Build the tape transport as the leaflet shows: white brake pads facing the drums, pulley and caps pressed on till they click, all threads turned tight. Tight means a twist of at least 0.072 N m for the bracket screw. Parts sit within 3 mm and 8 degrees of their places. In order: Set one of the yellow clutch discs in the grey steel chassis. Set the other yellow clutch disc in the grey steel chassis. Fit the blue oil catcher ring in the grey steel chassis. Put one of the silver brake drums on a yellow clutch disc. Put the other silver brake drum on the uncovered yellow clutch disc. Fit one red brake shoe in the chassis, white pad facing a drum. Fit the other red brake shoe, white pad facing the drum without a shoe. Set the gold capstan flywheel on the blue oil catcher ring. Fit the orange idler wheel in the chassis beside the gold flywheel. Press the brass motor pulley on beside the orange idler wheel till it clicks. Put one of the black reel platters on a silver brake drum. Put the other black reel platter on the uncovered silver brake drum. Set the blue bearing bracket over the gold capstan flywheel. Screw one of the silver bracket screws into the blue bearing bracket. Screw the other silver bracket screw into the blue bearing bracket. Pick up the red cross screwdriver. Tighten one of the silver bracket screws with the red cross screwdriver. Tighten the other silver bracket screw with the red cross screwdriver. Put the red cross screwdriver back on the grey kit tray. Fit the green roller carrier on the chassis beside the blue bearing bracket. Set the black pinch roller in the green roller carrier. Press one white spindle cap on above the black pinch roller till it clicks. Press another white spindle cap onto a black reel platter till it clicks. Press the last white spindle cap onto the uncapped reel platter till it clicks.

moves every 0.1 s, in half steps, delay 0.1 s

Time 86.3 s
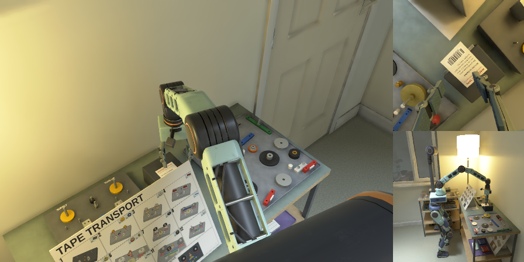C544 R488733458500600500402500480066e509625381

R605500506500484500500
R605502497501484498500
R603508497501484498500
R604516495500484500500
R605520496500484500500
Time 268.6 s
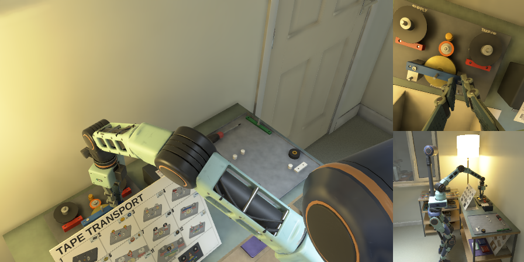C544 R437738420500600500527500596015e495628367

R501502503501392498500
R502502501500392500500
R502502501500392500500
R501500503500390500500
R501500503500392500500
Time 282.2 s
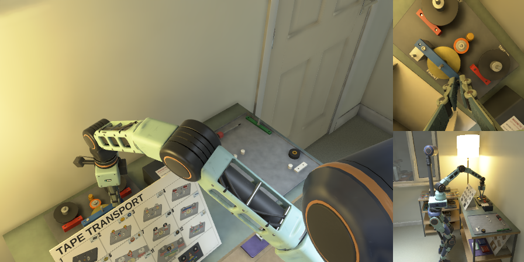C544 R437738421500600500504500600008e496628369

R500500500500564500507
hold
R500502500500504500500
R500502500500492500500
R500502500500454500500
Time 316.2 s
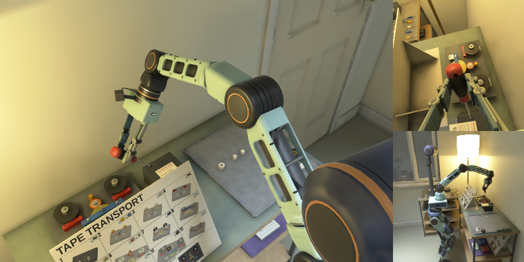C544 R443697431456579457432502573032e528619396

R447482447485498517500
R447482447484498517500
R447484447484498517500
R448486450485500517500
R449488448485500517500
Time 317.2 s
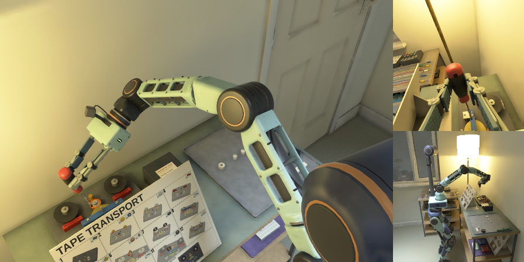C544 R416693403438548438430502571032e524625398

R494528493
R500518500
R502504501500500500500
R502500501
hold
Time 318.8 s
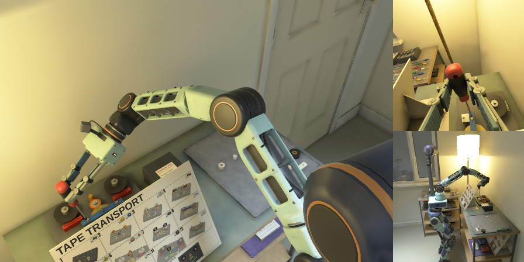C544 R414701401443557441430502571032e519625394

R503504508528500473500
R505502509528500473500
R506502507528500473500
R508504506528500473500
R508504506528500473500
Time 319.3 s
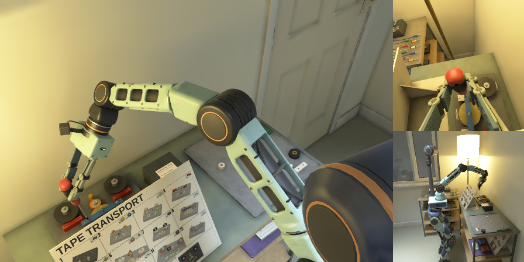C544 R415701403460582459429501571031e512619382

R506504505526500472500
R504504506526502472500
R504504506528502473500
R506504507528500473500
R506504507528500473500
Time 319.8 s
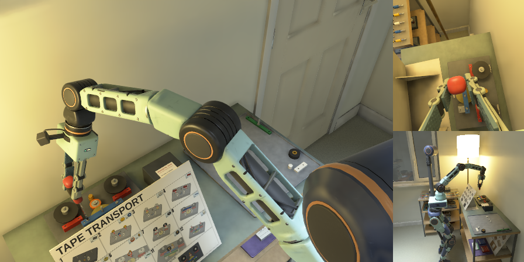C544 R416700404481596480430501571031e503621372

R505504504528500473500
R505504504528500473500
R503504503517500482500
R501504503508500493500
hold
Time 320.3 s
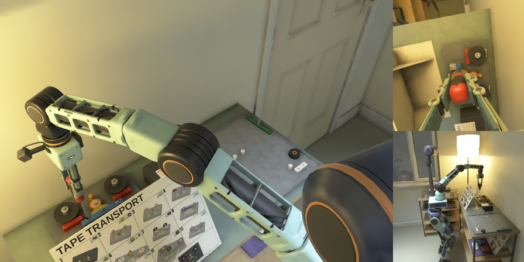C544 R416701404500600499429500571031e495626366

hold
R501496503
R502490501
R499488497
R494488493500492500500
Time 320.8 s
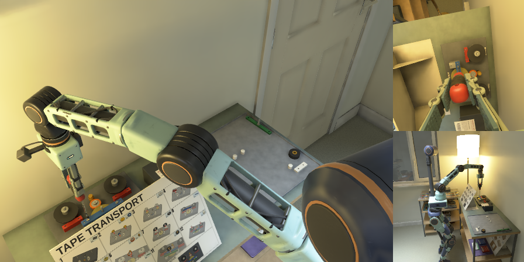C544 R417699405500600500430500571031e495626365

R495492496500458500500
R501498498500422500500
R503498499500404500500
R505500498500400500500
R504500500500402500500
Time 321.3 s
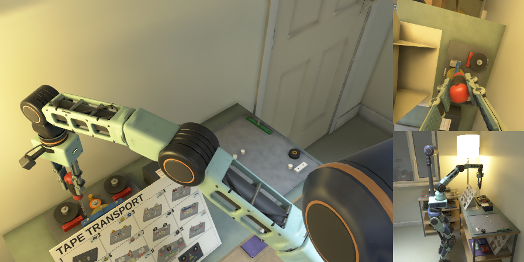C544 R416698404500600500402500519031e497625367

R504498500500402500500
R504498502501400498500
R504500502501402498500
R504500502501400498500
R503500503500400500500
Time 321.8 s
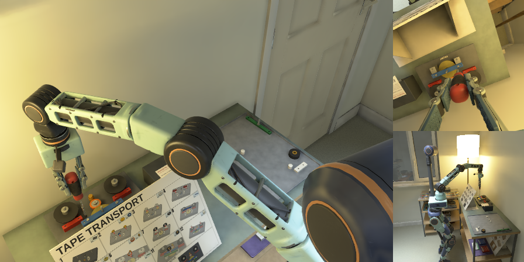C544 R418698404500600500427500432031e499625370

R501498503500400500500
R503500503500400500500
R501500503500402500500
R500500504501402498500
R498500504501400498500
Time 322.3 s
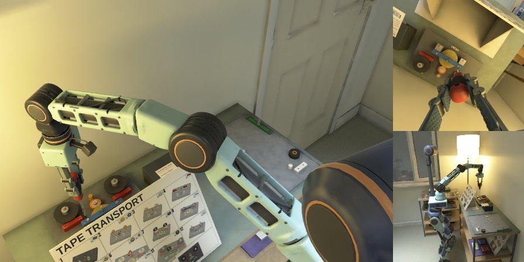C544 R418698405500600500512500401031e500626374

R498500504500400500500
R500500504500400500500
R498500504502406501500
R497500501502442501500
R500498500500480500500
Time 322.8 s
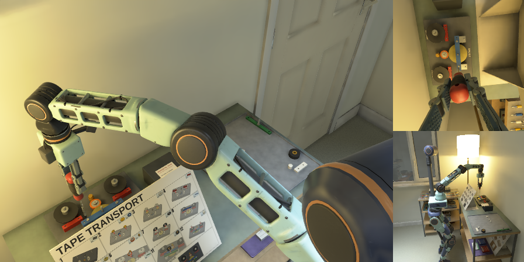C544 R418698406500600500585500447031e501627377

hold
R500500500
R500502500500500500500
R503506499
R504510500
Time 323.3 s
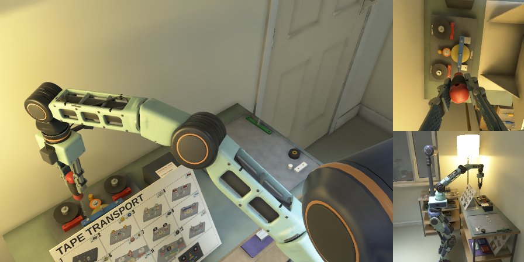C544 R418698406500600500587500450031e501627377

R504512500
R502512501
R500510500
R500510500500504500500e503504508
R500510500500526500500
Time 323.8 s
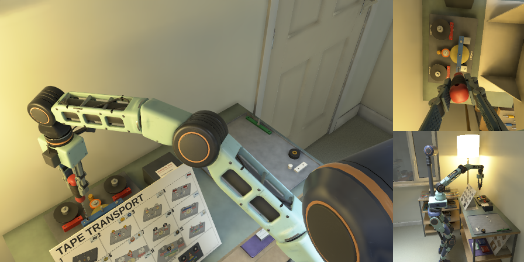C544 R418701406500600500586500450031e502627378

R500510500500548500500
R501510498500560500500
R501510498500562500500
R501510498500562500500
R501510498500562500500
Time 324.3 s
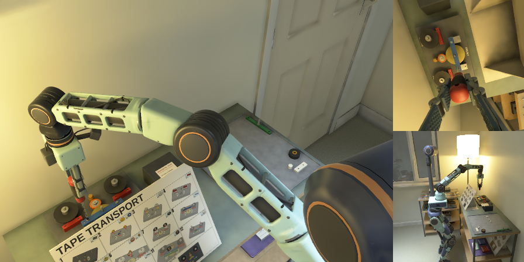C544 R419701405500600500554500416031e502625376

R499510497500564500500
R499510497500564500500
R499510497500564500500
R499510497500564500500
R499510497498564499500
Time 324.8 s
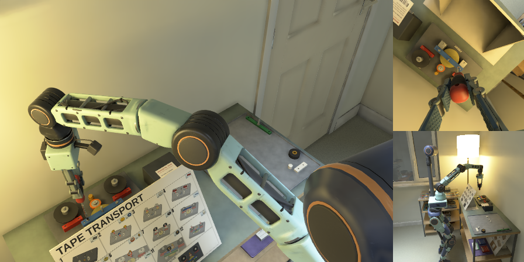C544 R419701404500600500500500400031e501624373

R499510497498560499500
R499510497500540500500
hold
hold
R500510500498506499500
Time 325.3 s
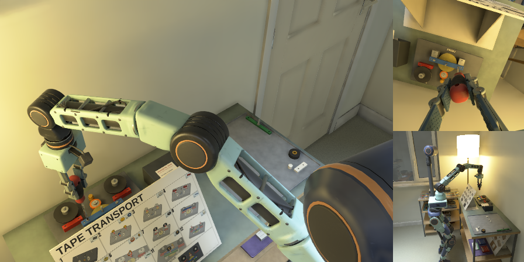C544 R419701404499600501468500405031e501623372

hold
R500510500
R500506500
R500492500
R504474502
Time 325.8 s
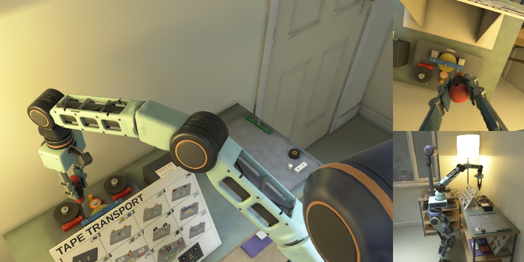C544 R419701404500600500467500406031e501624372

R521448516
R544426533
R568454549500500500500
R574498558
R568518553
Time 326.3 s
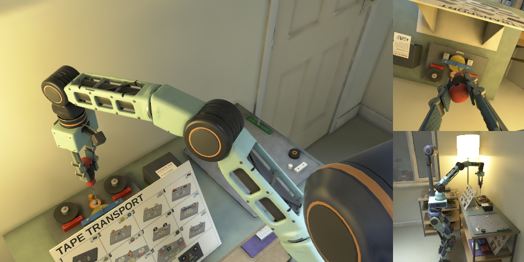C544 R431691414499600500466500406031e510615375

R554528540
R528534521
R507530508
R500516500
R499504497
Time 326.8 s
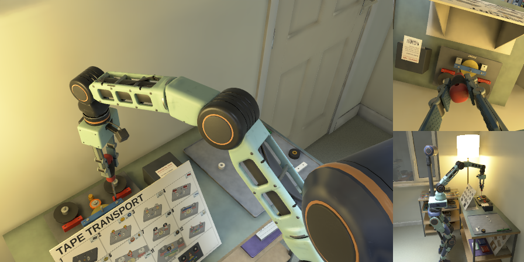C544 R438698420500600500466500406031e514614377

hold
hold
R500508500
R499516502
R499518502
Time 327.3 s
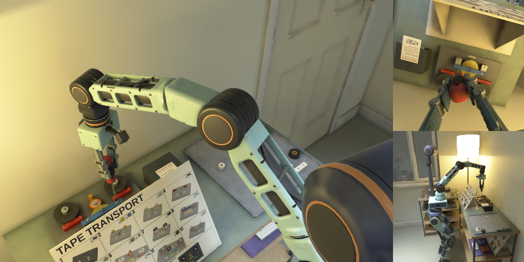C544 R438700420500600500466500406031e514614377

R500516500500504500500
R498510499500526500500
R499510497500550500500
R497510497500560500500
R499510497500560500500
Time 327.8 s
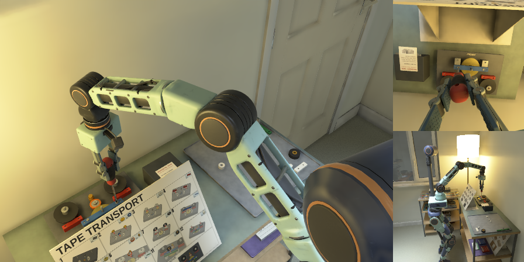C544 R438701419500600500439500421031e512614376

R496510498500562500500
R496510498499564502500
R496510498499562502500
R496510498499564502500
R496510498500564500500
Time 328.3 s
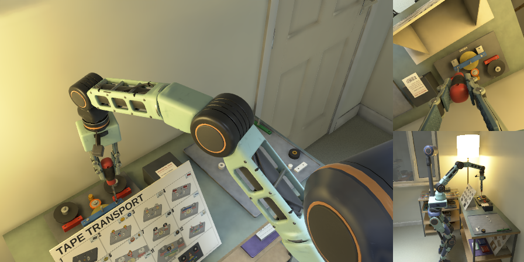C544 R437701419500600500406500466031e510614373

R496510498498564499500
R496508500497564501500
R496508498499560502500
R496508498499540502500
hold
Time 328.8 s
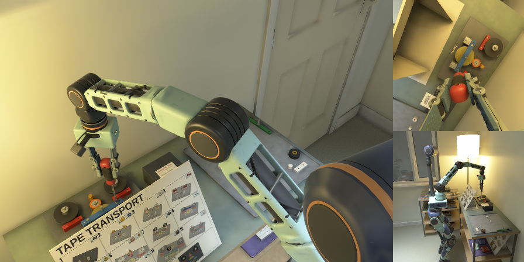C544 R437701419500600501401500514031e508614370

hold
R500492500499506502500
R504476502500508500500
R524462520504512500500
R550452540509518500500
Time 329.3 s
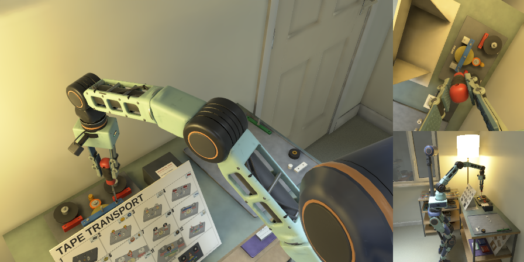C544 R438699420500600501402500518031e510613370

R568460553510520498500
R564496556509518495500
R563504560510518493500
R565500561511518494500
R565502561511516496500
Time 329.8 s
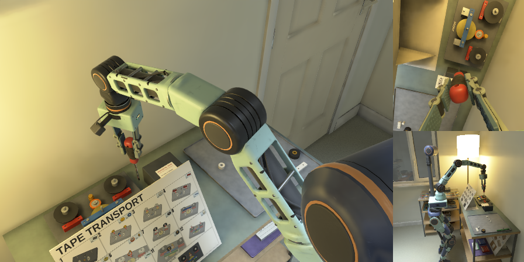C544 R456694436504599511407500536031e516608370

R563502560511516496500
R562502562511518496500
R560504561511518494500
R559506563510518493500
R558508564510518493500
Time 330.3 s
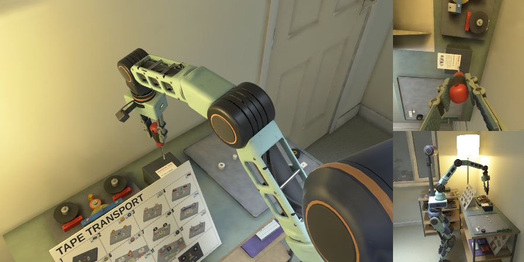C544 R472695453511598519414500551031e519608373

R558512564510518493500
R555516563510518493500
R556522565510518493500
R555526567510516493500
R553532566508516493500
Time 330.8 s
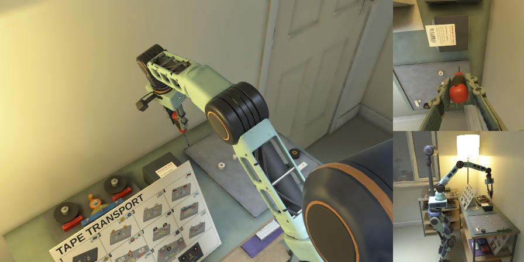C544 R488701471520595524424500565031e517614381

R551536565508518493500
R551542565509518491500
R548544564510516492500
R541550554508514493500
R531550543506510496500
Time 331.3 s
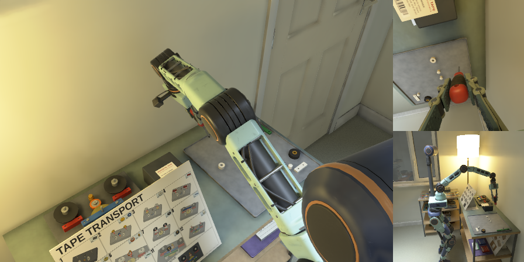C544 R501713489532591526435501576031e514627393

R519542526
R510528511
R504514502500500500500
hold
R500500500
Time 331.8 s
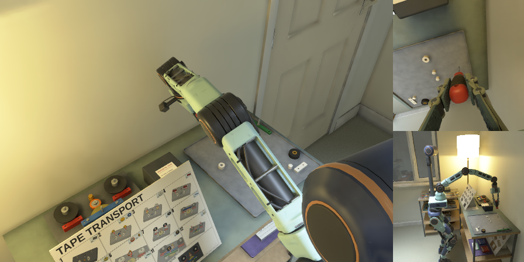C544 R504720492533591527437500578031e514632396

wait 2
B500497500
B500491500
B500484500
B500478500
B499474500
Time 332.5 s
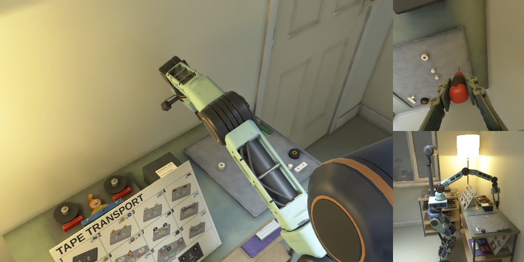C544 R507720496533591527437500578031e519632400

B499471500
B500467499
R500500500 B500466499
B500465500
B499467500
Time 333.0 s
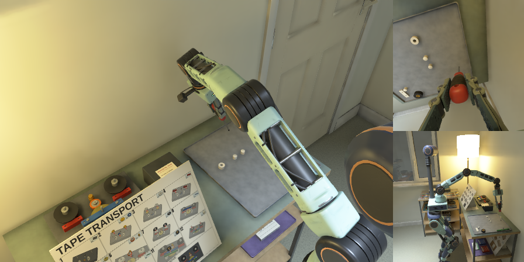C544 R521720507533591527437500578031e532632411

B499469500
B500472500
B500477500
B500482500
B500488500
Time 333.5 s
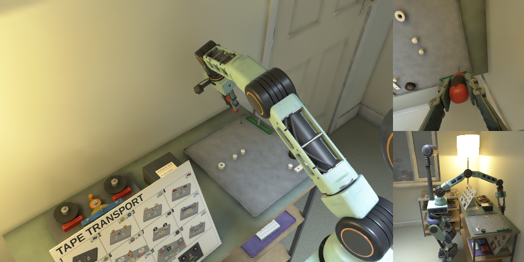C544 R533720517533591527437500578031e543632420

hold
hold
hold
hold
hold
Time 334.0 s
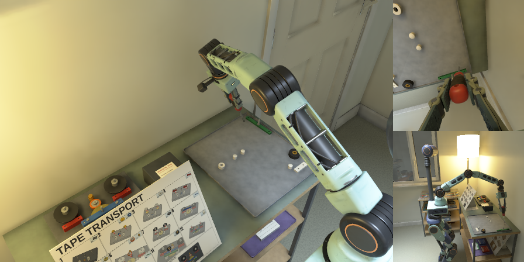C544 R534720518533591527437500578031e544632421

R496510498
R495520497
R496522498
R496520498
R487520490496500505500
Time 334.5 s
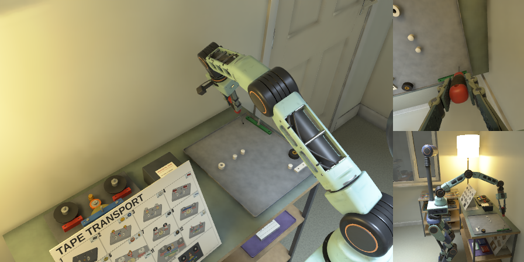C544 R533723517533591527437500578031e543633422

R474522479491500509500
R465532471489500515500
R460540466486500516500
R462550467485500517500
R463558470485500519500
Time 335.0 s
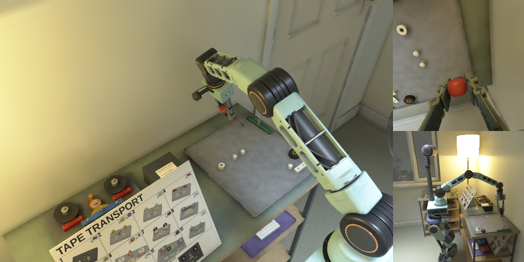C544 R525731511524595520437500577031e544634423

R468562474484500521500
R471564478485500519500
R479560484485500517500
R483558488486500516500
R490550493489500515500
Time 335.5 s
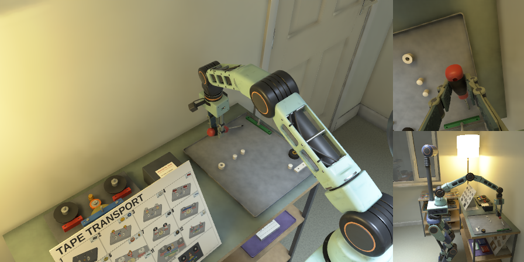C544 R518748504508599506437500578031e547642429

R494540495492500512500
R496526498494500508500
R498518499495500506510
R500510500497500503509
R502502501499500502500
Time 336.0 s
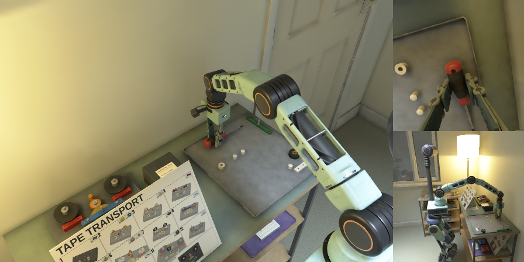C544 R516756504500600500437500577038e549646433

hold
hold
R500500500
hold
hold
R500484500
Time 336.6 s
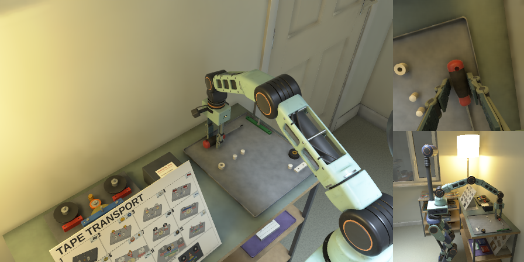C544 R516756504500600500437500577040e550645433

R504466502500500500478
R525452513
R550452525
R573466538500498500500
R587482544498496499500
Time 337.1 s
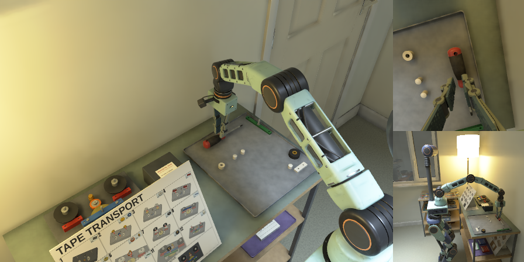C544 R526746509500600500436500577018e555640434

R593490551
R592496549500498500500
R592498549
R592496549500496500500
R581498544
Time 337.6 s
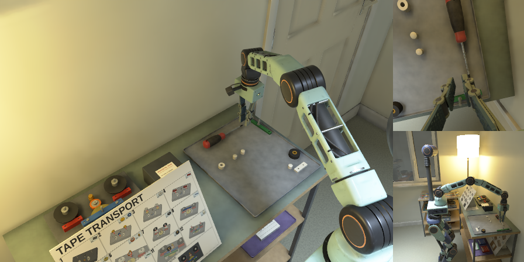C544 R551744523499600500434500575018e569645442

R569502536501498498500
R548506524
R530508516
R513508506
hold
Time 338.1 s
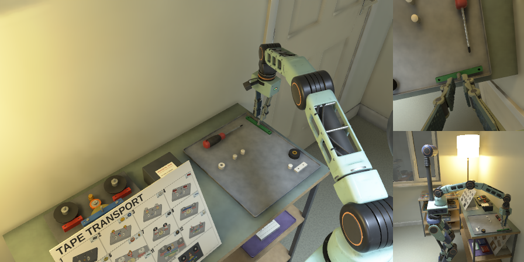C544 R563745529500600500433500574018e575650445

hold
hold
R497510501
R496520500
R496530500
